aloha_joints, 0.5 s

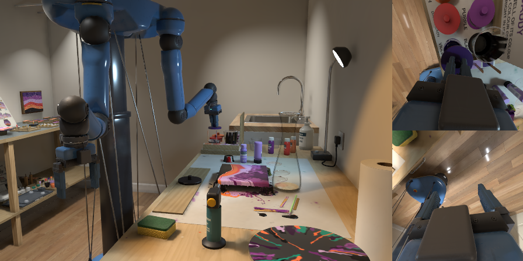R joints 45 9 104 0 -113 -45, 363 -499 132, 0 0 -100, 1 -100 0, 94. L joints 90 0 120 -1 -105 6, 78 604 168, -2 26 -97, 99 10 0, 16. Torso joints 757. Base. Camera 1138 -967 426, -60 78 -15, 79 61 -1
[1.563, 0.000, 2.094, -0.024, -1.832, 0.100, 0.17, 0.787, 0.155, 1.810, 0.003, -1.965, -0.791, 1.00, 0.757, 0.000, 0.000, 0.000]

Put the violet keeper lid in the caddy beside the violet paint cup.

[1.559, 0.000, 1.899, -0.113, -1.660, 0.426, 0.00, 0.788, 0.155, 1.810, 0.003, -1.964, -0.792, 1.00, 0.757, 0.000, 0.000, 0.000]
